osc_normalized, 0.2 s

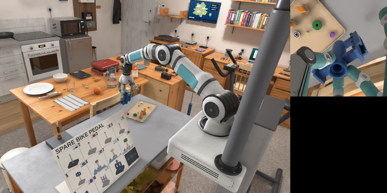R 754 -172 1052, 0 0 -100, 99 12 0, 24, tips 0 -21 147, 89 -29 145, 11 15 146, -12 16 148, -100 -32 140. Base. Camera -112 763 1721, 52 -71 -47, -78 -62 7

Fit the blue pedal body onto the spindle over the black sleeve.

[0.073, 0.263, 0.086, -0.007, 0.004, -0.041, 0.88, 0.000, 0.000, 0.000, 0.000, 0.000, 0.000, 0.000, 0.000, 0.000, 0.000, 0.000, 0.000, 0.000, 0.000, 0.000, 0.000, 0.000, 0.000]
